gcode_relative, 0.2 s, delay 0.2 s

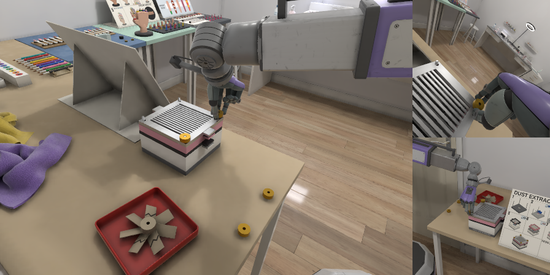R 657 -15 878, 1 0 -100, 8 -100 0, 16, tips 15 31 122, 24 62 123, 5 62 122, -8 28 65, -17 31 57. Base. Camera 391 517 1216, 40 -71 -58, -85 -52 5

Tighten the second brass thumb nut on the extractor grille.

G91 G1 X0.9 Y-0.6 Z-0.2 A-0.2 B-0.1 C-22.8 S1.4
